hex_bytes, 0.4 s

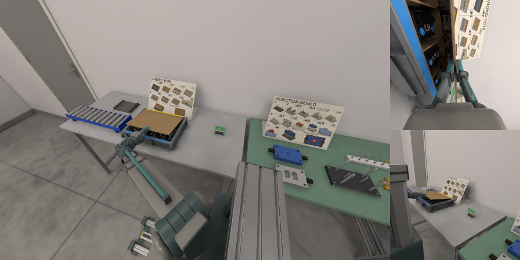R -329 678 698, 32 17 93, 5 -98 16, 3. Base. Camera 799, 0 70 71, 100 0 0

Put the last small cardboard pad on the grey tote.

8007AA8177FF81C7F9BE0800800800
